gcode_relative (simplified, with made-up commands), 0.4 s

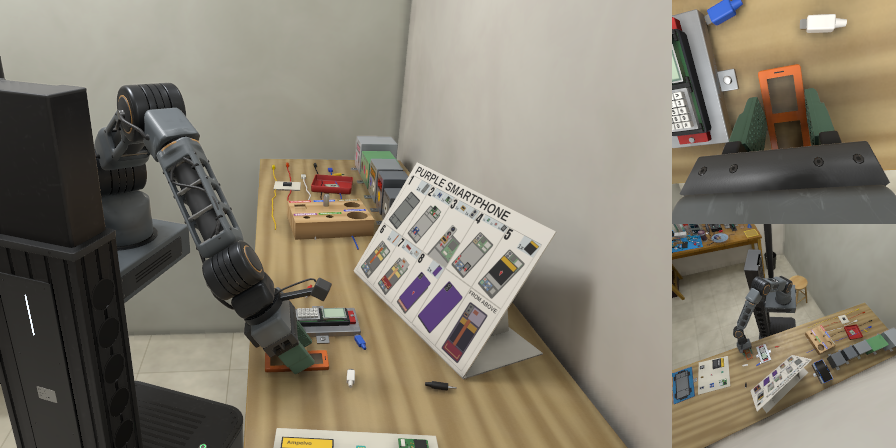R -203 -544 871, 22 -51 -83, -92 -40 -1, 44. Base. Camera -879 -784 1414, 89 25 -39, 29 -96 5

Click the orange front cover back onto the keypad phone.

G91 G1 X-0.3 Y0.0 Z32.3 A0.0 B0.0 C0.0 S34.2
